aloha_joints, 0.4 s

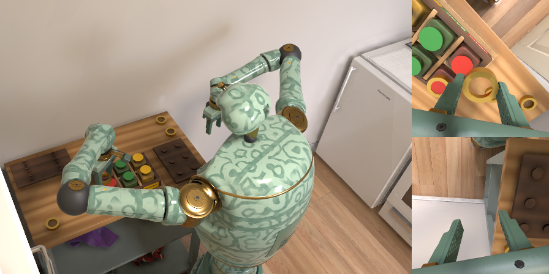R joints 122 56 -125 131 -112 83 -133, 363 -237 992, 1 1 -100, 0 100 1, 53. L joints 114 52 -113 112 124 -93 100, 446 252 1013, 0 0 -100, -26 97 0, 47. Torso joints 347. Base. Camera -378 824 2238, 41 -57 -71, -74 -66 10
[1.989, 0.915, -1.971, 1.955, 2.167, -1.619, 1.738, 0.42, 2.124, 0.977, -2.178, 2.289, -1.959, 1.453, -2.329, 0.48, 0.347, 0.000, 0.000, 0.000]

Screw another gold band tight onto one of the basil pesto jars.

[2.065, 0.663, -2.046, 1.948, 2.198, -1.472, 2.495, 0.33, 2.124, 0.977, -2.177, 2.289, -1.958, 1.453, -2.329, 0.48, 0.347, 0.000, 0.000, 0.000]
